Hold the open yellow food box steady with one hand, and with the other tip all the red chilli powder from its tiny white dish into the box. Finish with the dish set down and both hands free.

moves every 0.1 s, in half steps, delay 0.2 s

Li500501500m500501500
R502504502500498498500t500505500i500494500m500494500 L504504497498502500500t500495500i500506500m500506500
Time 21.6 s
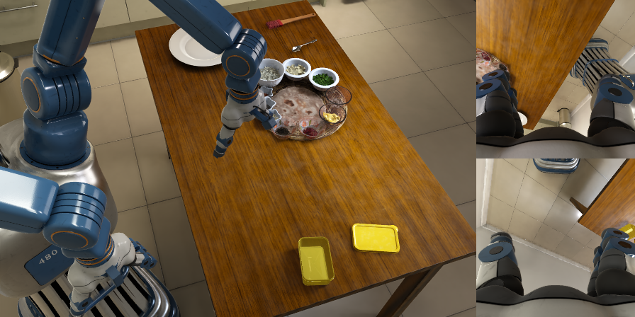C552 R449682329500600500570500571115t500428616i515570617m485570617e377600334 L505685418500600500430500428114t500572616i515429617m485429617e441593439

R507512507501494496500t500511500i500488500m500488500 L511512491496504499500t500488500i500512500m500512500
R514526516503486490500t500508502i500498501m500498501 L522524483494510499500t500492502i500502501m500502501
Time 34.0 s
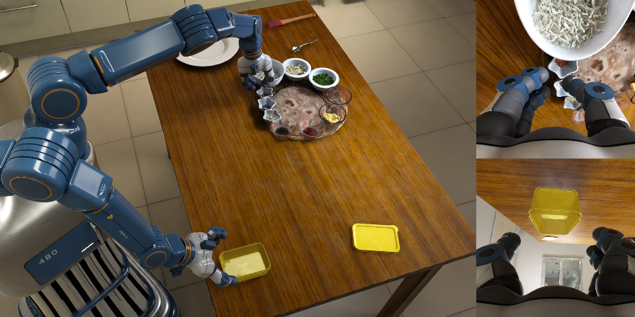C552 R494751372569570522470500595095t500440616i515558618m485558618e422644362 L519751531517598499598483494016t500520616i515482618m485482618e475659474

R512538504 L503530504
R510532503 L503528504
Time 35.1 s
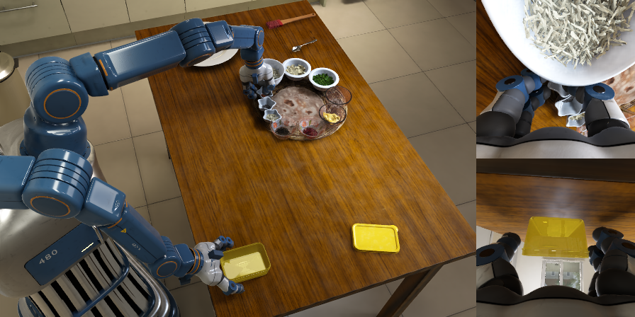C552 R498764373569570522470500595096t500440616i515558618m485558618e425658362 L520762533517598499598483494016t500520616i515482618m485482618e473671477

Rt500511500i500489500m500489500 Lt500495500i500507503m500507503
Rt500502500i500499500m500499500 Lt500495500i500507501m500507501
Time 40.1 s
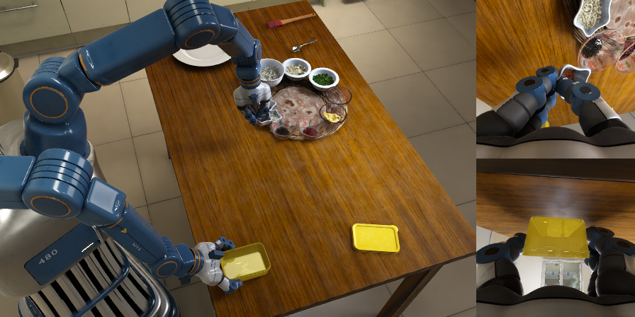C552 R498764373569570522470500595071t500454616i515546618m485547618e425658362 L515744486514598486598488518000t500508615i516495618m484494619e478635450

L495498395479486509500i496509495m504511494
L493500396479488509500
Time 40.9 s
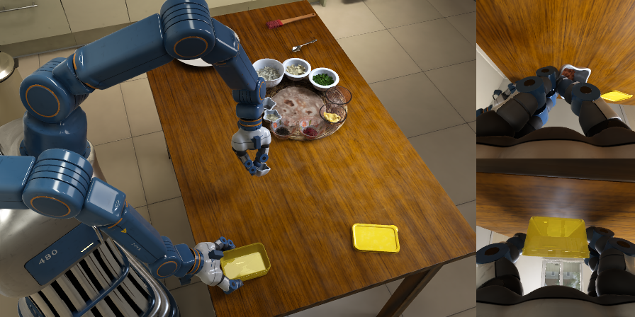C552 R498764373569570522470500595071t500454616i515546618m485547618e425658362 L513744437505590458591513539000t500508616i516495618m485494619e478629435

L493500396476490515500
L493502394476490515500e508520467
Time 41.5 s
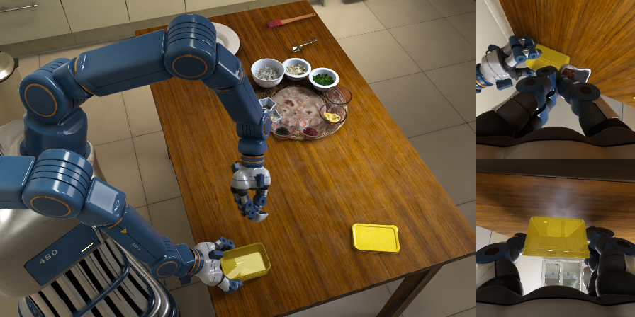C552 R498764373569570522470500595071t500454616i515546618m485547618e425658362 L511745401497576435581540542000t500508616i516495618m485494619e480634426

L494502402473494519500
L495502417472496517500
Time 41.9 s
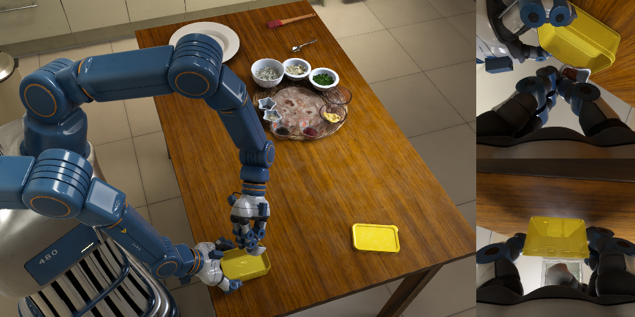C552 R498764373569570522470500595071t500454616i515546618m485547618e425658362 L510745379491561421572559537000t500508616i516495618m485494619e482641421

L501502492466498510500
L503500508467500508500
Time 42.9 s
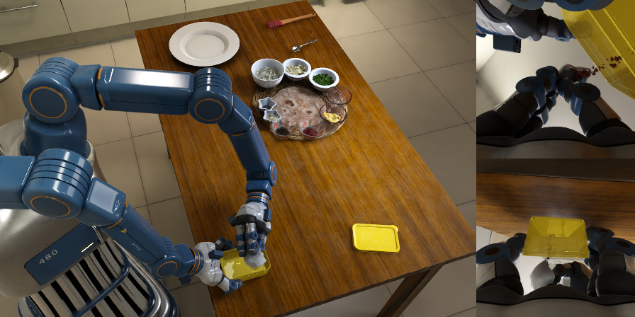C552 R498764373569570522470500595071t500454616i515546618m485547618e425658362 L511746377485507401559581497000t500508616i516495618m485494619e487672433

L502486512471498508500
L502480512471500508500
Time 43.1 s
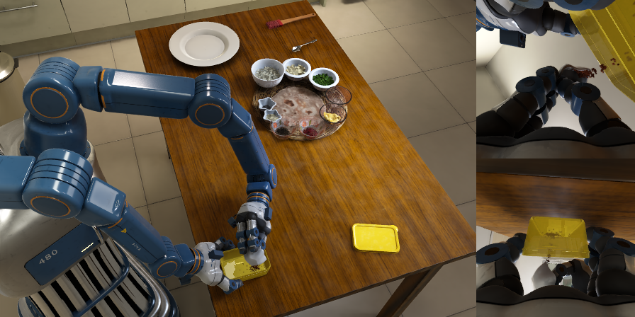C552 R498764373569570522470500595071t500454616i515546618m485547618e425658362 L511746378485496401557581488000t500508616i515495618m485494619e486678435

L501472510471500506500
L501466510471500506500
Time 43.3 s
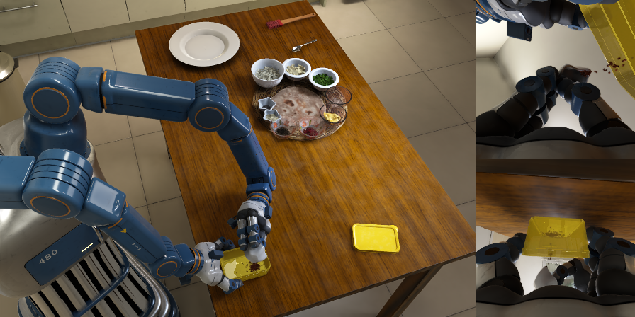C552 R498764373569570522470500595071t500454616i515546618m485547618e425658362 L511744380486481403554581477000t500508616i515495618m485494619e485684437

L501462508475500507500e495518522
L501466506479500505500e495512526
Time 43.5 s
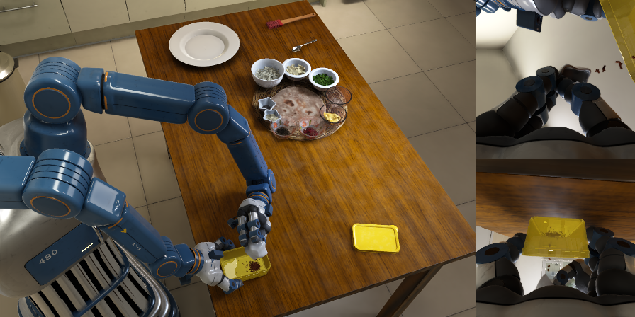C552 R498764373569570522470500595071t500454616i515546618m485547618e425658362 L512742381486473405552580470000t500508616i515495618m485494619e484687438

L501476506486500502500e496508518
L500486502492500501500e497502510
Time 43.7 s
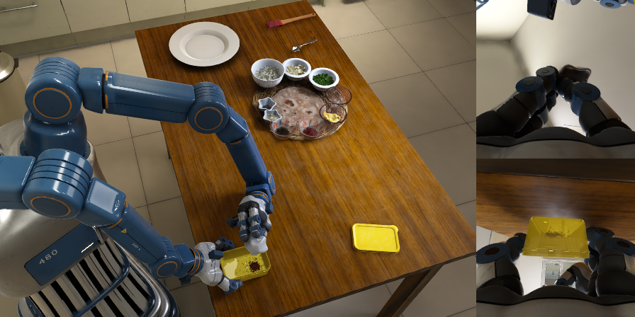C552 R498764373569570522470500595071t500454616i515546618m485547618e425658362 L512737382487461409550577461000t500508616i515495618m485494619e484689440

Le499502504
L500498500
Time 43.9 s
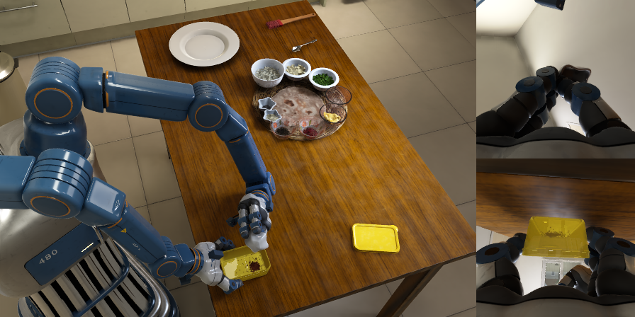C552 R498764373569570522470500595071t500454616i515546618m485547618e425658362 L512735382488458410549576457000t500508616i515495618m485494619e483690442

hold
hold
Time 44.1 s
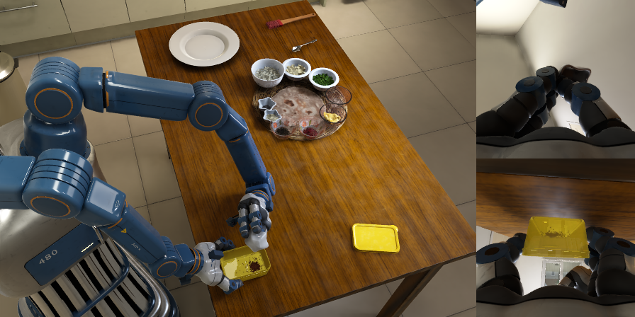C552 R498764373569569522470500595071t500454616i515546618m485547618e425658362 L512734382488456411549576456000t500508616i515495618m485494619e483690443

L501500504509502495500
L507502511517502490500
L512506520530504484500
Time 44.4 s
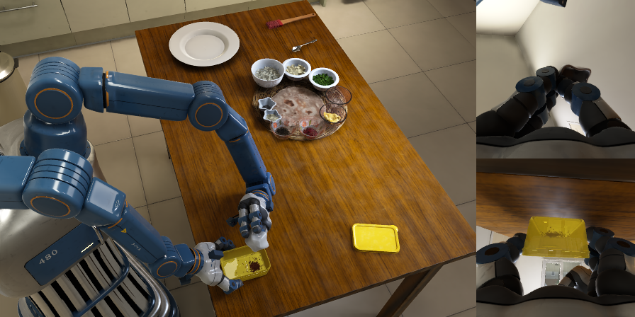C552 R498764373569570522470500595071t500454616i515546618m485547618e425658362 L512734383488456411549576456000t500508616i515495618m485494619e483690443

L515510526543506475500
L519510529550508472500
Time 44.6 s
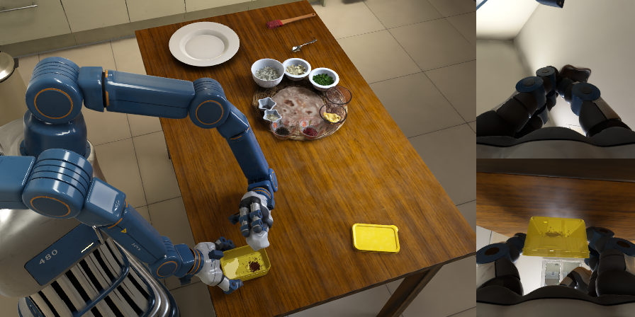C552 R498764373569570522470500595071t500454616i515546618m485547618e425658362 L513734383486461409550576459000t500508616i515495618m485494619e484687443

L520510531552508470500
L520512531552508470500
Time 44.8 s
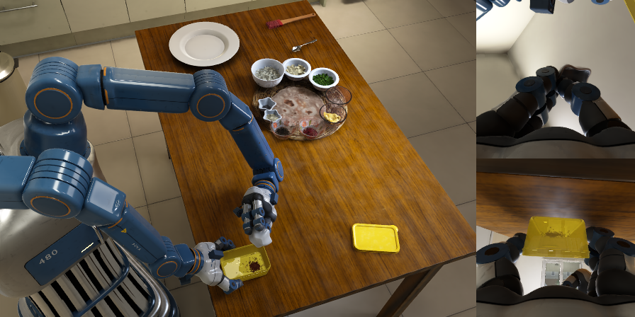C552 R498764373569570522470500595071t500454616i515546618m485547618e425658362 L515735386481480404557577472000t500508616i515495618m485494619e485680444

L519514529552508470500
L517518528554508471500
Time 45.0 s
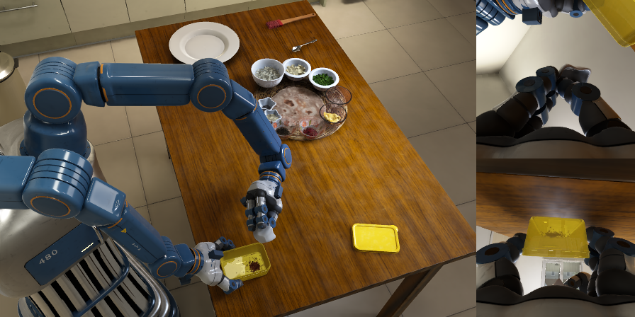C552 R498764373569570522470500595071t500454616i515546618m485547618e425658362 L517737390477501403565574485000t500508616i515495618m485494619e486672444

L517518526554508471500
L517520524552508470500
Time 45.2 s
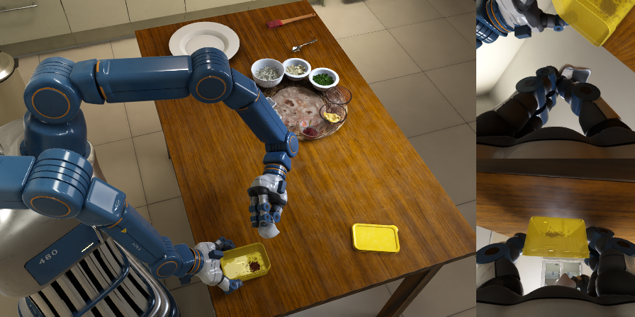C552 R498764373569570522470500595071t500454616i515546618m485547618e425658362 L519738393475523406573568498000t500508616i515495618m485494619e486664442

L515524522552508470500
L512528518554508471500
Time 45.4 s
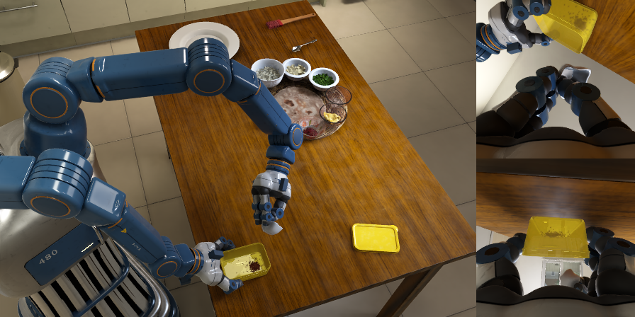C552 R498764373569570522470500595071t500454616i515546618m485547618e425658362 L521740396476545414580559509000t500508616i515495618m485494619e486655439

L510530515554508471500
L509534511552508470500
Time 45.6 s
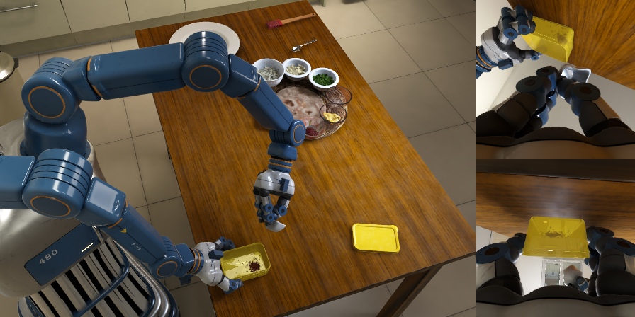C552 R498764373569570522470500595071t500454616i515546618m485547618e425658362 L522742398479559422585550515000t500508616i515495618m485494619e485649434

L505536509552508470500
L503536506554508471500
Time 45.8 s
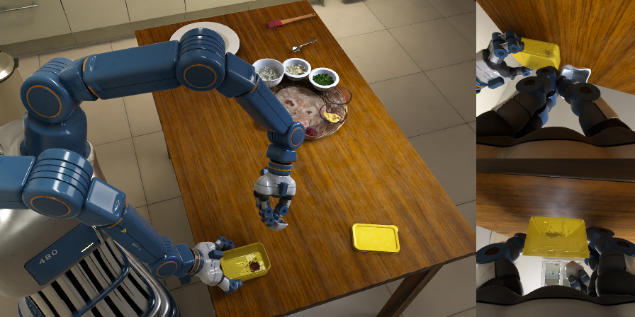C552 R498764373569570522470500595071t500454616i515546618m485547618e425658362 L524747400486579441592533522000t500508616i515495618m485494619e483643428

Rt500505500i500496500m500495500 L502536502554508471500
Rt500502500i500499500m500498500 L500538500550508470500e471506392
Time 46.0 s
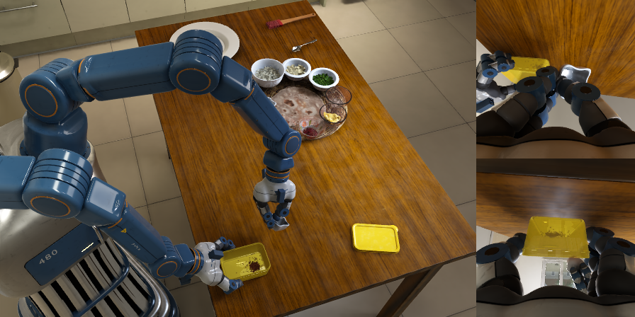C552 R498764373569570522470500595071t500454616i515546618m485547618e425658362 L525751401494590458596517524000t500508616i515495618m485494619e482640421

Rt500499500i500501500m500501500 L500538500546506474500t500489493i494509495m505511494e466524385
Rt500499500 L500532500533504482500e471532408
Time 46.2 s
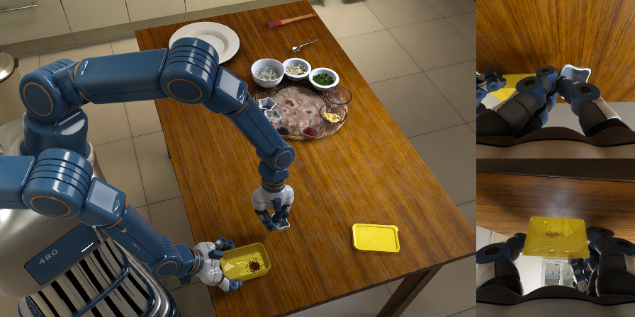C552 R498764373569570522470500595071t500454616i515546618m485547618e425658362 L525754402501596472597505523000t500508616i515495618m485494619e479638411

Rt500498500i500502500m500502500 L498526500520502488500
Rt500497500i500503500m500503500 L498522502511500493500
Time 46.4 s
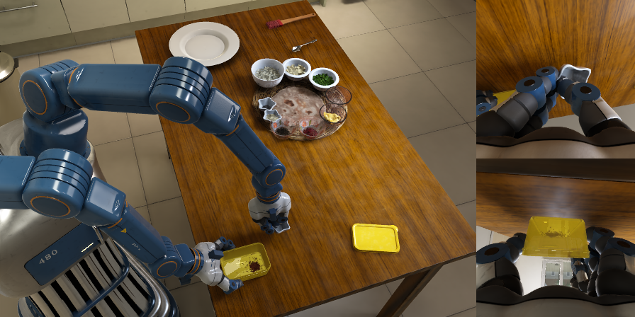C552 R498764373569570522470500595072t500453616i515546618m485548618e425658362 L525759402514599494597488519000t500508616i515495618m485494619e476640399

Rt500493500i500506500m500506500 L498520502504500499500e496520483
Rt500489500i500510500m500509500 L500514498e499518490
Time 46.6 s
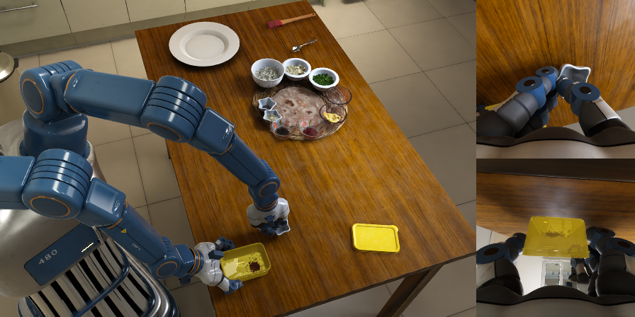C552 R498764373569570522470500595074t500452616i515547618m485549618e425658362 L525762402518598502597482517000t500508616i515494618m485495618e474643393

Rt500491500i500508500m500507500 L498508498e499512492
Le499504496
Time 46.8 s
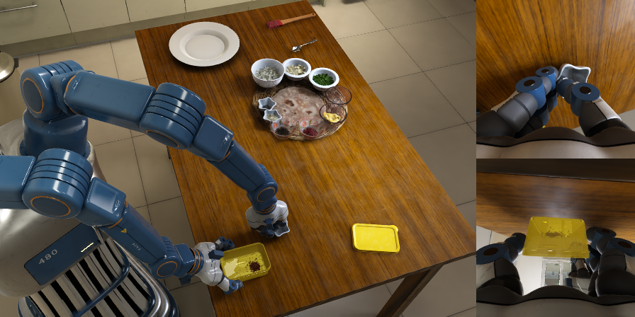C552 R498764373569570522470500595078t500450616i515549618m485551618e425658362 L525764402519598504597481517000t500508616i515494619m485495618e473646391

hold
hold
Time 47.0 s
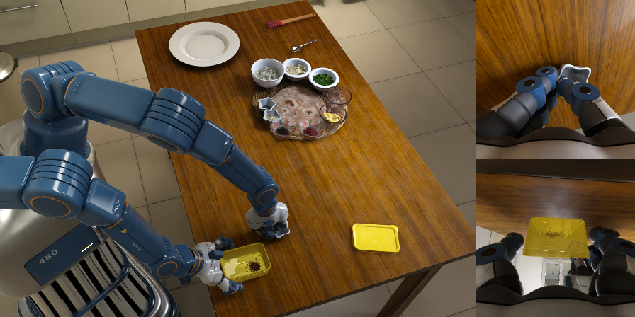C552 R498764373569570522470500595089t500443616i515555618m485556618e425658362 L525765402519598504597481517000t500508616i515494619m485495618e473647390

hold
Rt500497500i500504500m500503500 Lt500494496i498505497m502505497
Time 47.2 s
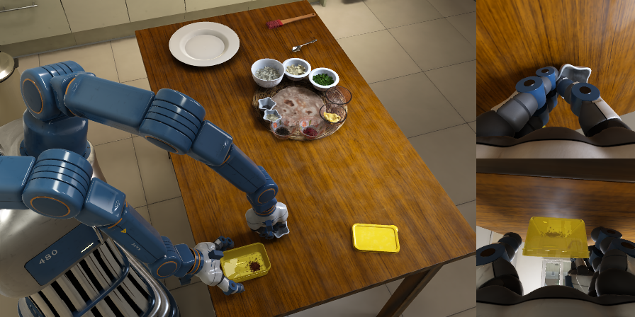C552 R498764373569570522470500595093t500441616i515557618m485557618e425658362 L525765402519598503597481517000t500508616i515494619m485495618e473647390

Lt500501500i500499500m500499500
hold
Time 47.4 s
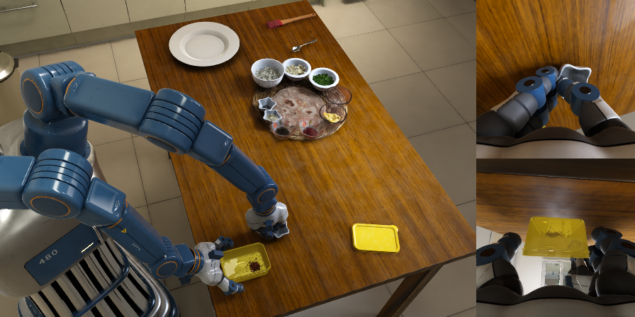C552 R498764373569570522470500595093t500441616i515557618m485557618e425658362 L525765402519598503597481517000t500508616i515494619m485495618e473647390

Lt500502500i500498501m500498501
Li499497501m501497501
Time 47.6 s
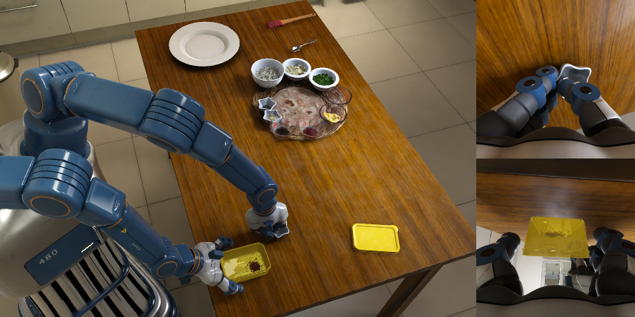C552 R498764373569570522470500595098t500439616i515559618m485559618e425658362 L525765402519598503597481517000t500509616i516494619m484495618e473647390

Lt500503500i499495500m501496502
Lt500510500i499488497m501489498
Lt500514500i499483496m501483496
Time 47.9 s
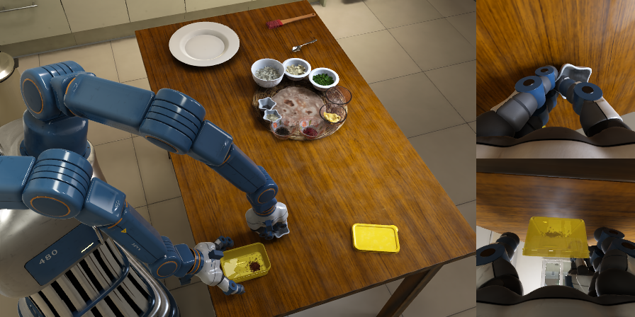C552 R498764373569570522470500595099t500439616i515560618m485560618e425658362 L525765402519598503597481517000t500510616i516493619m484494619e473647390

Lt500511499i499486495m501487495
Lt500504499i500491499m501490499
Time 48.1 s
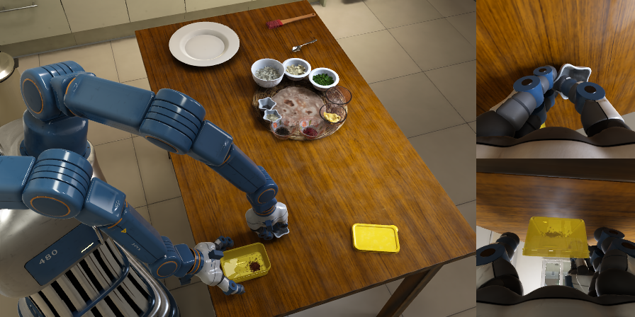C552 R498764373569570522470500595099t500439616i515560618m485560618e425658362 L525765402519598503597481517000t500514616i516492619m484492619e473647390

Lm500496502
Lt500499500i500500502
